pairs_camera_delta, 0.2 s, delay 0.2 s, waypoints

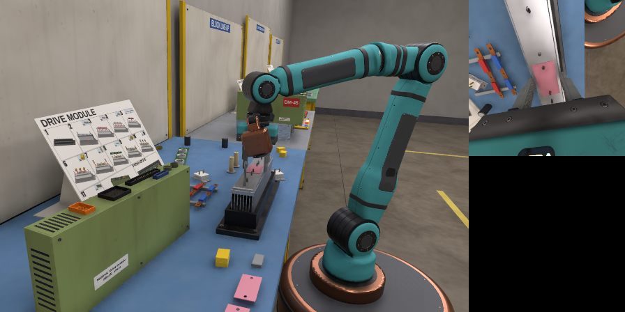R 61 28 996, -4 96 29, 97 11 -22, 50. Camera 433, 4 -96 -28

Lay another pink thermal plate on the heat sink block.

position x=+2 y=-55 z=-40 rotation rx=-0.4 ry=+0.5 rz=-0.2 grip=+8
